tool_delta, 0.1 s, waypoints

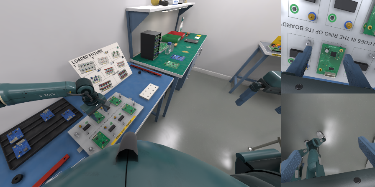R 420 266 200, 0 100 0, 96 0 -29, 110. L -228 466 288, 0 100 1, -56 1 -83, 61. Base. Camera 535, 0 72 70, 100 0 0

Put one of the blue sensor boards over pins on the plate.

R499499500501501500500 L453576498498501500500 B500500500
